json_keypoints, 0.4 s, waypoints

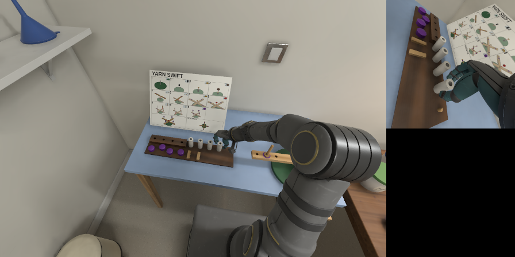R 461 113 57, -1 0 -100, 65 76 -1, 32, tips 13 17 104, 18 62 105, 3 62 105. Base. Camera 16 172 682, 64 11 -76, 17 -99 0
{"arm": {"points": [461.4, 113.2, 177.2, 443.9, 93.1, 57.3, 477.7, 132.9, 57.1], "thumb": [12.9, 16.9, 104.1], "index": [17.5, 61.7, 105.4], "middle": [3.2, 61.8, 105.5]}, "base": [0.0, 0.0, 0.000]}

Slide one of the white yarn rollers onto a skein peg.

{"arm": {"points": [461.1, 113.2, 175.5, 446.7, 96.8, 55.6, 474.8, 129.5, 55.5], "thumb": [12.9, 20.9, 104.1], "index": [17.5, 56.4, 105.4], "middle": [3.2, 55.8, 105.5]}, "base": [-0.1, -0.1, 0.000]}
